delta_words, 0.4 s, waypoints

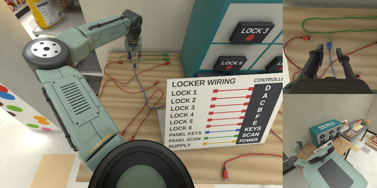R -40 492 629, 0 97 24, 100 0 1, 39. Base. Head 0 53. Camera 562, 0 80 60, 100 0 0

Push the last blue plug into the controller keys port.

R left 1 down 9 away 1 tipaway 0
